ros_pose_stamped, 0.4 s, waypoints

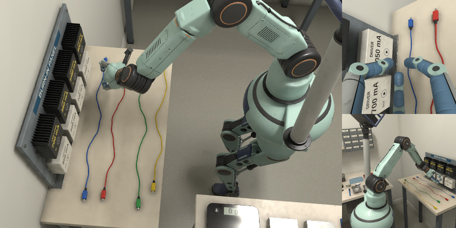R 598 121 127, 60 -43 -67, -61 29 -74, 22, tips 0 -19 146, 16 9 147, -16 9 147. Base. Camera 235 813 1147, 9 -50 -86, -97 -23 4
pose: {position: {x: 0.5982, y: 0.1214, z: 0.1269}, orientation: {x: -0.464, y: 0.787, z: -0.373, w: 0.164}}
gripper: {position: 0.0219}
thumb: {thumb_x: 0.0000, thumb_y: -0.0190, thumb_z: 0.1463}
index: {index_x: 0.0164, index_y: 0.0094, index_z: 0.1466}
middle: {middle_x: -0.0163, middle_y: 0.0094, middle_z: 0.1466}
base: {forward: 0.0000, left: 0.0000, turn_left: 0.000}

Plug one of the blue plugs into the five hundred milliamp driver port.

pose: {position: {x: 0.5695, y: 0.0810, z: 0.0823}, orientation: {x: -0.240, y: 0.851, z: -0.451, w: 0.127}}
thumb: {thumb_x: 0.0000, thumb_y: -0.0197, thumb_z: 0.1466}
index: {index_x: 0.0159, index_y: 0.0091, index_z: 0.1463}
middle: {middle_x: -0.0159, middle_y: 0.0091, middle_z: 0.1463}
base: {forward: -0.0001, left: -0.0001, turn_left: 0.000}
